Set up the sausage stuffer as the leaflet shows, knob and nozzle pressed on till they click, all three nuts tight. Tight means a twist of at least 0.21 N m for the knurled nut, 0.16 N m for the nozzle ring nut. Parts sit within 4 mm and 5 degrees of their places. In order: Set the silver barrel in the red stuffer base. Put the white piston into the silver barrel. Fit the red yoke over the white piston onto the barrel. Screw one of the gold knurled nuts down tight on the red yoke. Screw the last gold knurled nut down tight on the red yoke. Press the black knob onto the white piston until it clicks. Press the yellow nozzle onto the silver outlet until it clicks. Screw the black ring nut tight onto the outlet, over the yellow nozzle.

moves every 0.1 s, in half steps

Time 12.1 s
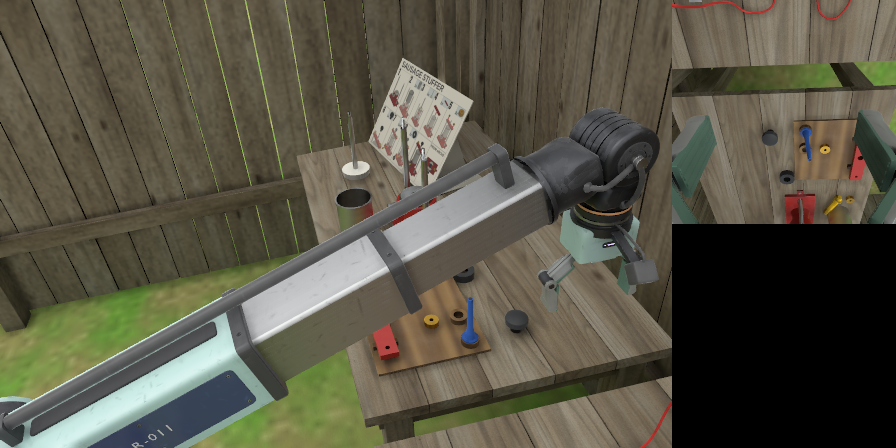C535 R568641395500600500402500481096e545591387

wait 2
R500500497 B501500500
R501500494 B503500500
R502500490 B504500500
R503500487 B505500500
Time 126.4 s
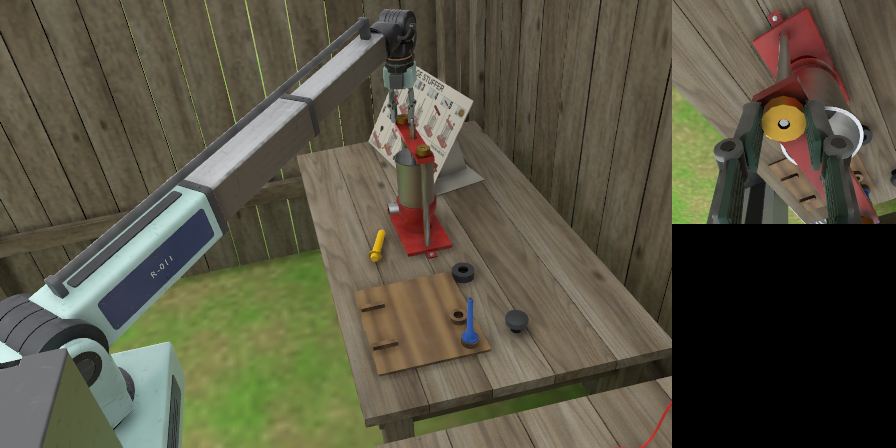C535 R521661591500600500597500475035e507607570

R501500502500380500500
R500500500500352500500
R499500498500338500500
R499500498500334500500
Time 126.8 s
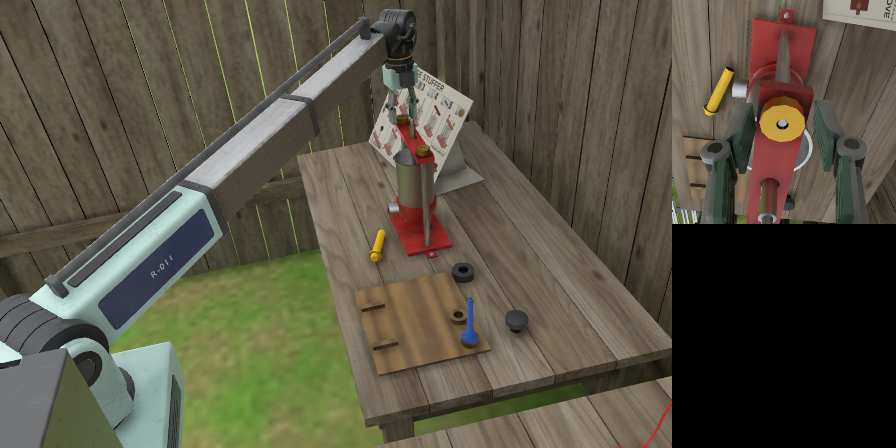C535 R521661591500600500588500548043e507607571

R499500498500332500500
R498500501500330500500
R498500501500330500500
R500500500500330500500
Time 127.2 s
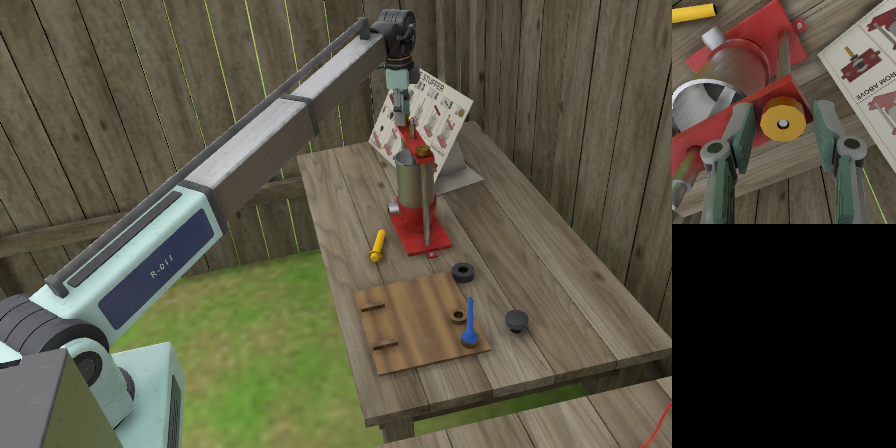C535 R521661591500600500518500598043e507607570

R499500498500330500500
R499500498500330500500
R499500498500330500500
R500500500500330500500
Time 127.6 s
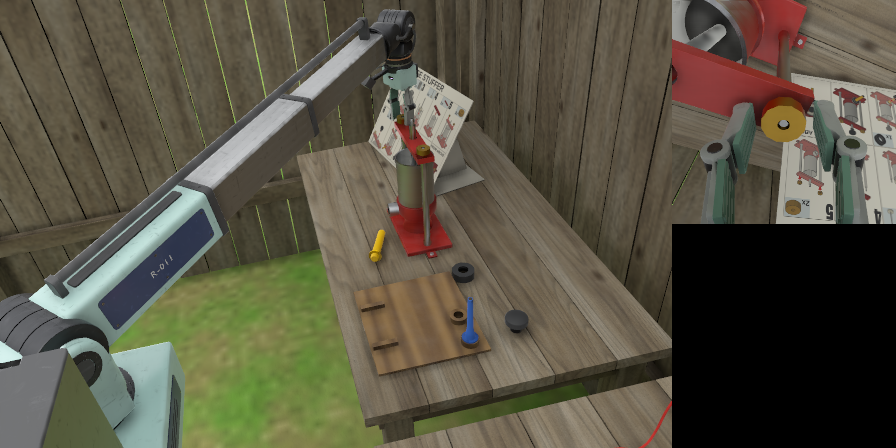C535 R520661591500600500435500576043e507607570

R502500499500330500500
R502500499500330500500
R502500499500332500500
R500500500500332500500
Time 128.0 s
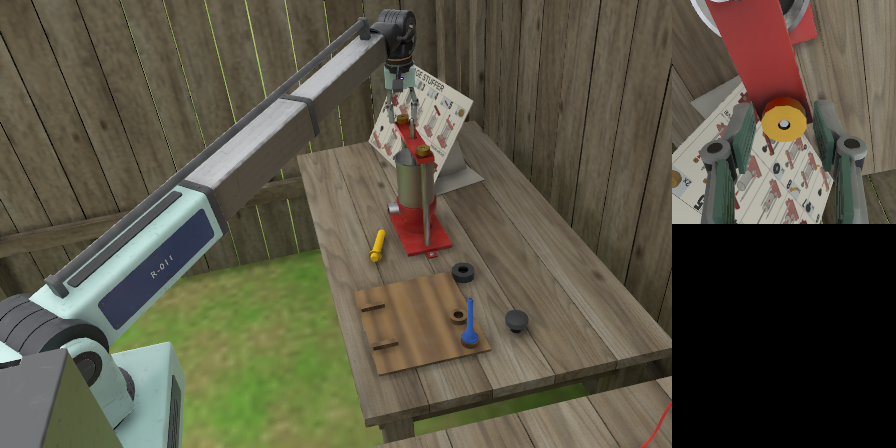C535 R521661591500600500400500497043e507607570

R500500500500330500500
R500500500500330500500
R500500500500330500500
R500500500500330500500
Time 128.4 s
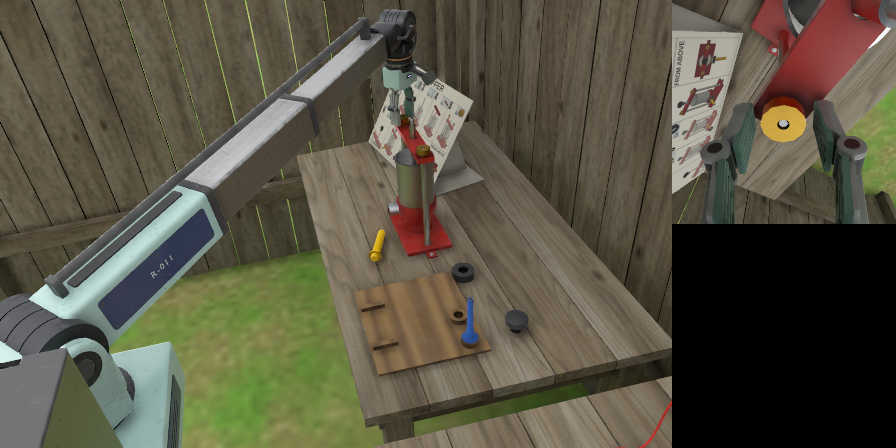C535 R521661591500600500440500420043e507607570

R500500500500342500460
R500500500500396500460
R500500500500464500460
R500500500500542500463
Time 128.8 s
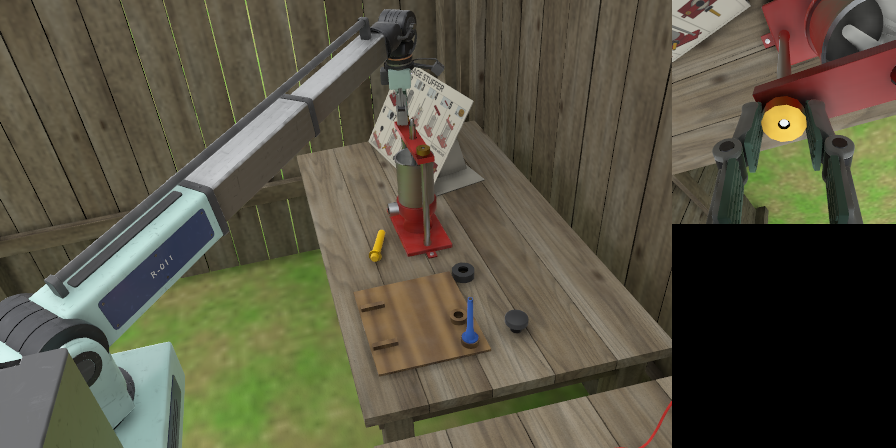C535 R521661591500600500487500401031e507607570

R500500500500598500500
R499500498500634500500
R499500498500650500500
R499500498500654500500
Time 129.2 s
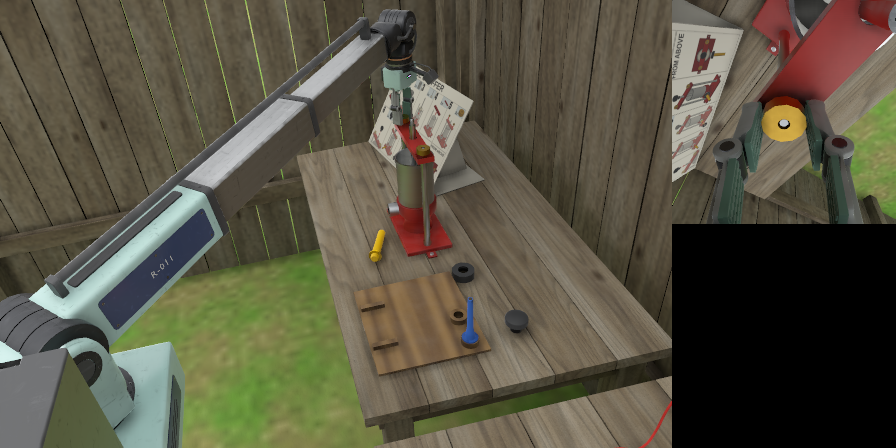C535 R521661591500600500429500430031e507607570

R500500500500656500500
R500500500500656500500
R500500500500656500500
R500500500500656500500
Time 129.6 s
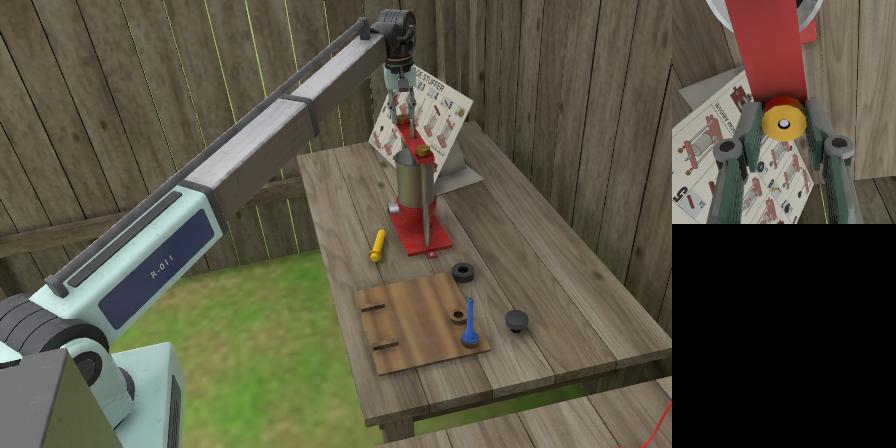C535 R521661591500600500400500504031e507607570

R500500500500658500500
R500500500500658500500
R500500500500658500500
R500500500500656500500
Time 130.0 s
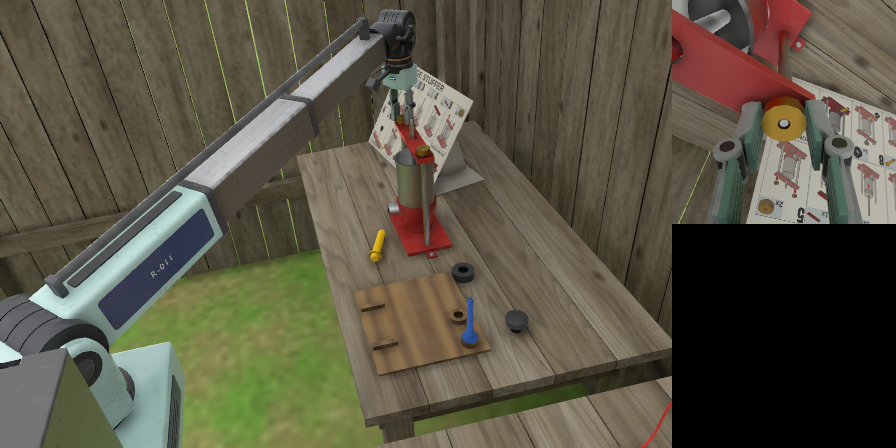C535 R521661591500600500436500577031e507607570

R500500500500656500500
R500500500500656500500
R501500502500658500500
R501500502500658500500
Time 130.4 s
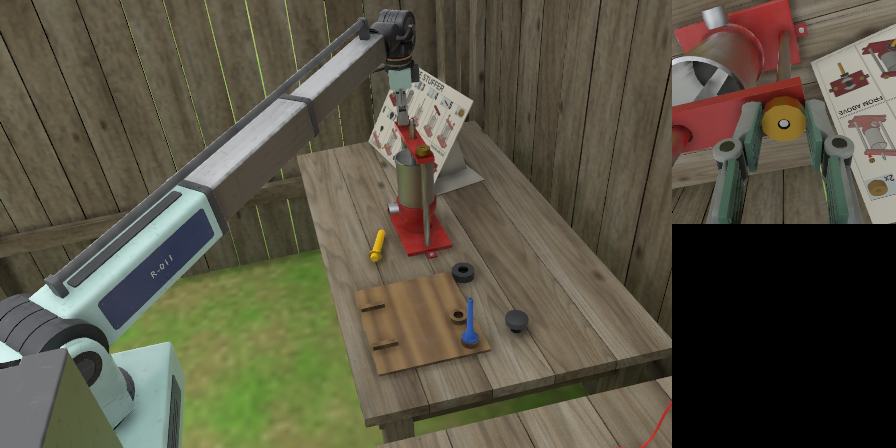C535 R521661591500600500513500599031e507607570

R501500502500658500500
R501500502500656500500
R501500502500656500500
R501500502500656500500
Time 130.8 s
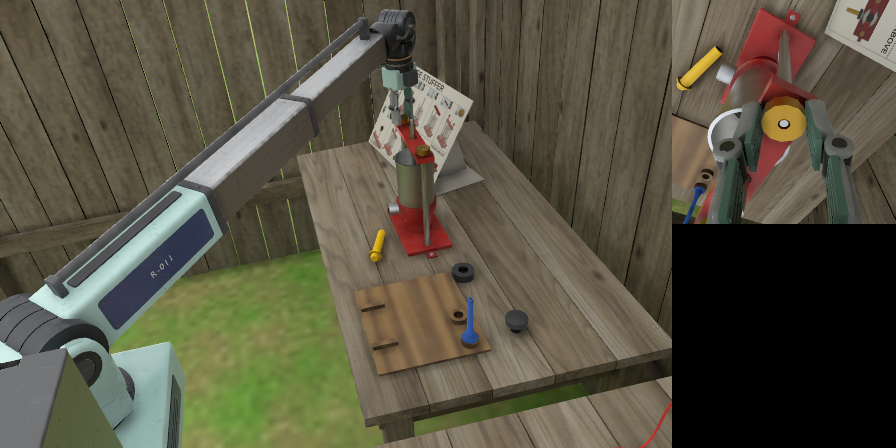C535 R521661591500600500581500558031e507607570

R503500500500650500500
R502500499500612500500
R502500499
R502500499502530499500
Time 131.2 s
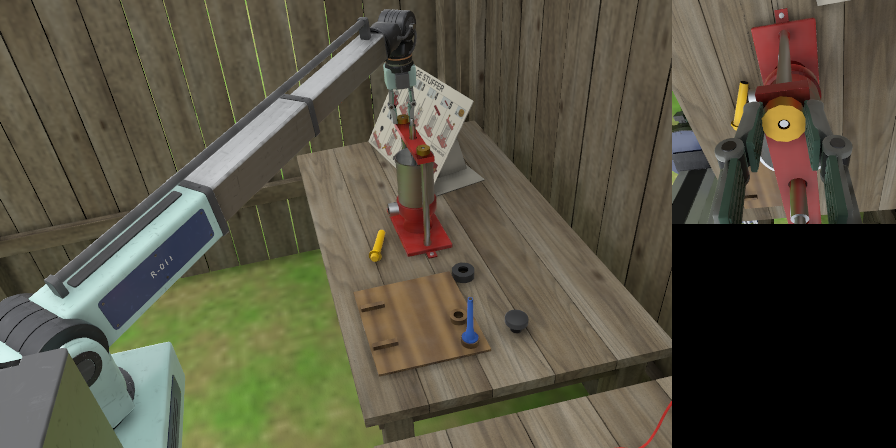C535 R521661591500600499600500506029e507607571

hold
hold
hold
hold
R500500500500504500514
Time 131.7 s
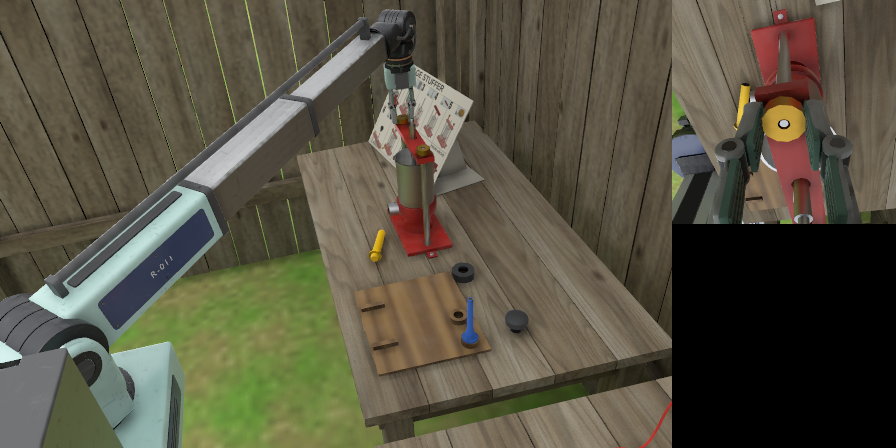C535 R521661591500600500600500504029e507607570

hold
hold
hold
hold
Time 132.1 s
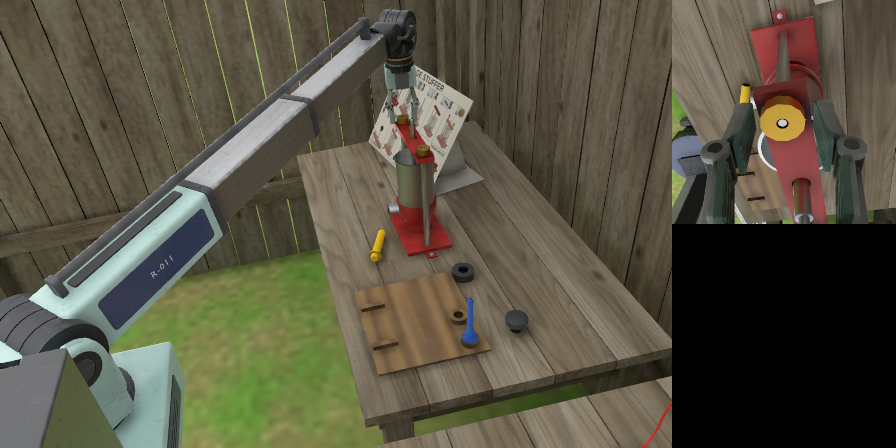C535 R521661591500600500600500503043e507607570

R500500500
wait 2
R500486500
R502470499
R502454490
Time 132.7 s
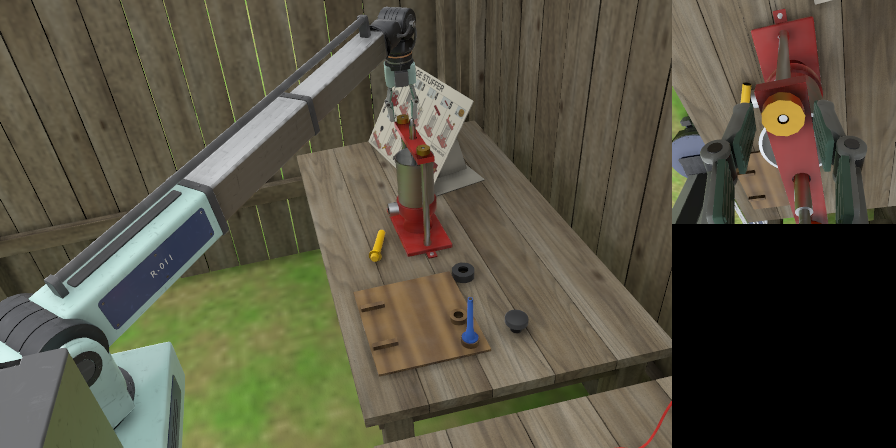C535 R521659591500600500600500503043e507606570

R504446476
R509448447500502500500
R515452416500502500527
R521464386500504500500
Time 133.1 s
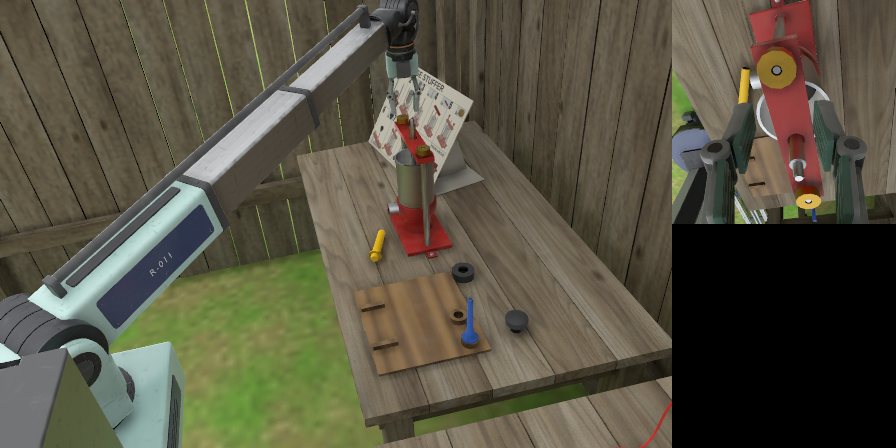C535 R522651583500600500600500502045e508599564

R524476367500504500500
R528486357500506500500
R527492352500508500500
R530500355500508500500
